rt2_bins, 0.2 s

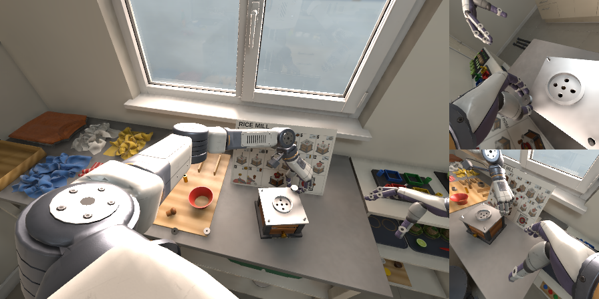R 632 -102 223, -34 26 -90, 61 79 0, 96, tips 15 -12 123, 21 106 124, 4 106 125, -13 107 122, -28 104 102. L 620 153 129, 0 1 -100, -18 98 1, 26, tips 15 -26 125, 23 -67 125, 6 -67 125, -10 -43 56, -22 -42 51. Base. Camera 111 56 754, 53 49 -69, 68 -74 0

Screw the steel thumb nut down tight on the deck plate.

0 128 128 128 128 128 128 0 128 128 128 128 128 128 128 128 128 128 128 128 128 128 128 128 128 128 128 128 186 178 128 129 128 128 128 128 128 127 128 128 129 131 128 129 130 128 128 128
